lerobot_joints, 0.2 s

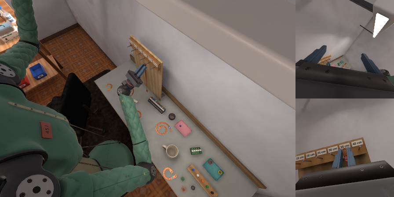R joints 27 15 -65 110 -90 -68 -91, 680 101 421, 82 -3 58, -1 -100 -4, 14. L joints 20 63 30 132 -62 60 11, 515 384 854, 53 -84 -7, -79 -52 32, 110. Torso joints 871. Camera 387 -382 1066, 25 40 -88, 79 -61 -6
{"right_j1.pos": 27.1, "right_j2.pos": 15.2, "right_j3.pos": -64.7, "right_j4.pos": 109.5, "right_j5.pos": -90.4, "right_j6.pos": -67.7, "right_j7.pos": -90.6, "right_grip.pos": 13, "left_j1.pos": 19.5, "left_j2.pos": 62.9, "left_j3.pos": 30.3, "left_j4.pos": 131.6, "left_j5.pos": -61.9, "left_j6.pos": 59.5, "left_j7.pos": 10.8, "left_grip.pos": 100, "t1.pos": 870.8}

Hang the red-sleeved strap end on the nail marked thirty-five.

{"right_j1.pos": 27.2, "right_j2.pos": 15.2, "right_j3.pos": -64.5, "right_j4.pos": 109.2, "right_j5.pos": -90.3, "right_j6.pos": -67.6, "right_j7.pos": -90.3, "right_grip.pos": 0, "left_j1.pos": 19.5, "left_j2.pos": 62.9, "left_j3.pos": 30.3, "left_j4.pos": 131.6, "left_j5.pos": -61.9, "left_j6.pos": 59.5, "left_j7.pos": 10.8, "left_grip.pos": 100, "t1.pos": 870.8}
